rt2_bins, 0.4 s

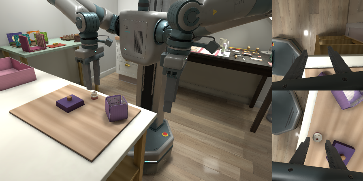R 491 93 80, 0 0 -100, 95 31 0, 46. L 447 454 126, 0 0 -100, 95 31 1, 60. Camera 861 654 404, -68 -57 -47, -66 75 4

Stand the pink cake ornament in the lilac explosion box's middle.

0 128 128 120 128 128 128 164 128 127 128 128 128 128 135
